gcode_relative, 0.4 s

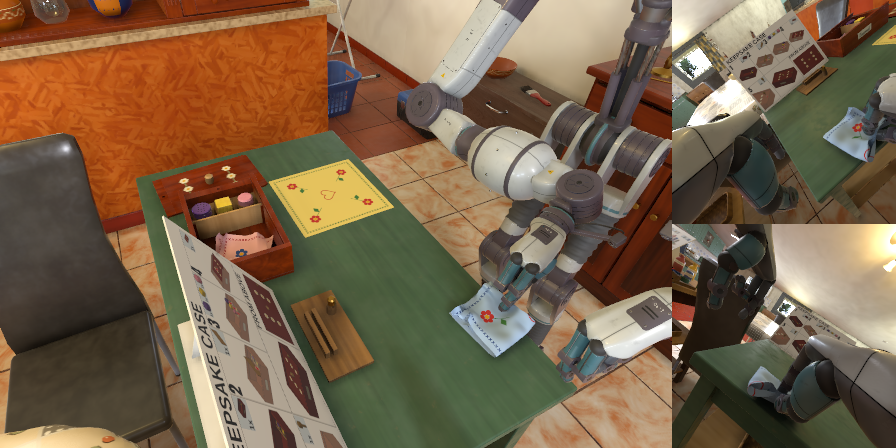R 495 153 39, 47 2 -88, 88 3 47, 0, tips 21 45 153, 25 64 155, 9 55 79. L 552 327 105, -1 0 -100, -94 35 1, 33, tips 21 -21 153, 22 -95 155, 9 -54 93. Base. Camera 1061 368 695, -44 -60 -67, -81 59 0

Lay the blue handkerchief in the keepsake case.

T1 G91 G1 X36.4 Y-10.4 Z74.6 A-0.5 B8.8 C0.0 S0.0
T2 G91 G1 X0.0 Y0.0 Z0.0 A0.0 B0.0 C0.0 S32.8
